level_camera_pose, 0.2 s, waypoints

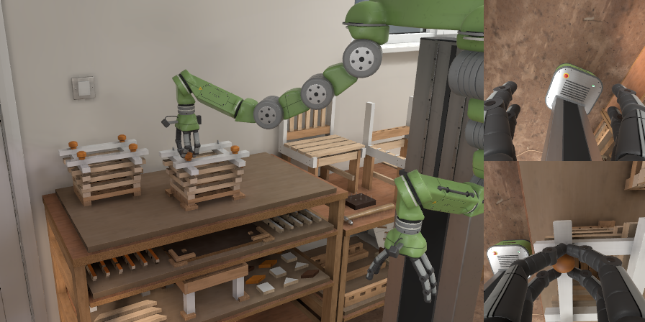R -188 542 1641, 1 100 1, -49 0 87, 0, tips 20 -3 143, 18 8 145, -18 11 145, -18 -12 146. L 401 681 1047, 0 100 0, -77 0 64, 126, tips 18 74 147, 18 -74 147, -18 -74 147, -18 74 147. Base. Camera 770, 0 33 95, 100 -1 0
R453635660501600501451500587000t500500500i500500500m500500500r500500500 L600670512500600500423500564126t500500500i500500500m500500500r500500500 B500500500

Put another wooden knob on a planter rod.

R453635660501600500438501578022t499482503i500512502m500509501r500494501
